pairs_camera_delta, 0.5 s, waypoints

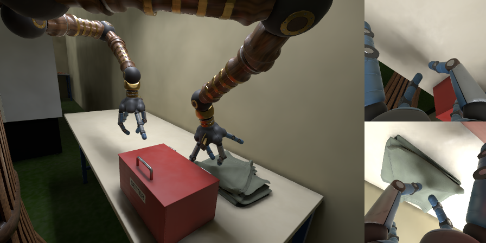R 148 165 804, 26 87 42, -41 -29 86, 30, tips 0 -25 179, 147 1 157, 0 25 179, -145 0 158. L -259 49 954, -7 96 28, 81 -12 57, 30, tips 0 25 179, 146 0 158, 0 -24 179, -145 0 159. Base. Camera 496, 6 -96 -28

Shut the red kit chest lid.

R: position x=+11 y=-15 z=+3 rotation rx=-0.5 ry=-0.7 rz=+0.6 grip=-1 thumb thumb_x=+0 thumb_y=+0 thumb_z=+0 index index_x=+10 index_y=-2 index_z=-11 middle middle_x=+0 middle_y=+0 middle_z=+0 ring ring_x=+0 ring_y=+0 ring_z=+0 | L: position x=-1 y=-12 z=+1 rotation rx=+0.1 ry=+0.0 rz=+0.0 grip=-1 thumb thumb_x=+0 thumb_y=+0 thumb_z=+0 index index_x=+0 index_y=+0 index_z=-1 middle middle_x=+0 middle_y=+0 middle_z=+0 ring ring_x=-3 ring_y=+0 ring_z=-3
